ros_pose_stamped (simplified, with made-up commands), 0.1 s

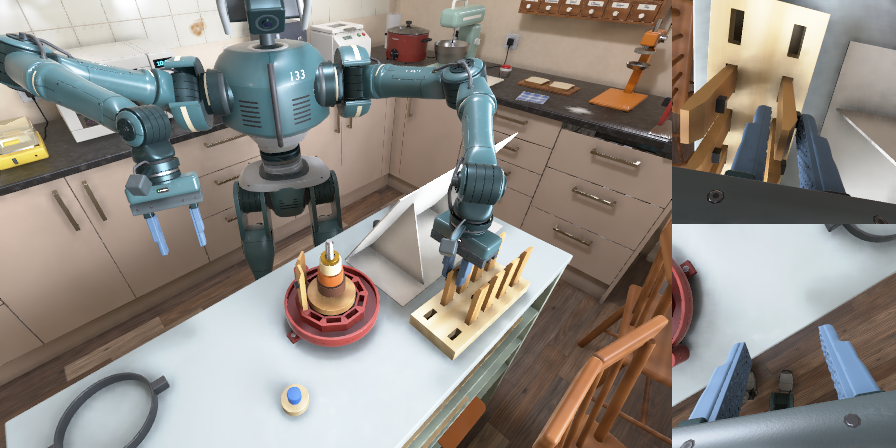R 484 -198 203, 30 6 -95, 18 -98 0, 55. L 580 303 113, 0 0 -100, -89 -47 0, 22. Base. Camera 996 3 617, -77 13 -63, 18 98 -2
right_pose: {position: {x: 0.4842, y: -0.1983, z: 0.2030}, orientation: {x: -0.984, y: -0.090, z: -0.154, w: 0.015}}
right_gripper: {position: 0.0554}
left_pose: {position: {x: 0.5797, y: 0.3032, z: 0.1135}, orientation: {x: -0.856, y: 0.517, z: -0.001, w: 0.000}}
left_gripper: {position: 0.0217}
base: {forward: 0.0000, left: 0.0000, turn_left: 0.000}

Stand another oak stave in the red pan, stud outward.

left_pose: {position: {x: 0.5797, y: 0.3032, z: 0.1144}, orientation: {x: -0.856, y: 0.517, z: -0.001, w: 0.000}}
left_gripper: {position: 0.0000}
base: {forward: -0.0001, left: 0.0001, turn_left: 0.000}
